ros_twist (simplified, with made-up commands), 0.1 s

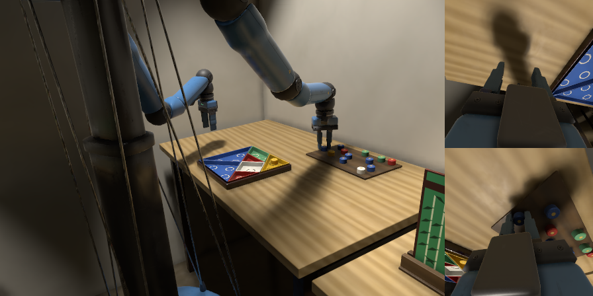R 654 -277 30, 0 0 -100, 46 -89 0, 25. L 542 219 108, 0 0 -100, -43 -90 0, 60. Base. Camera -586 -640 485, 77 55 -33, 55 -83 -9

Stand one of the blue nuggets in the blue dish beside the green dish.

right_twist: {linear: {x: -0.006, y: -0.001, z: 0.018}, angular: {x: 0.00, y: 0.00, z: 0.00}}
right_gripper: {position: 0.023}
left_twist: {linear: {x: 0.000, y: 0.000, z: 0.000}, angular: {x: 0.00, y: 0.00, z: 0.00}}
left_gripper: {position: 0.060}
cmd_vel: {linear: {x: 0.000, y: 0.000}, angular: {z: 0.00}}
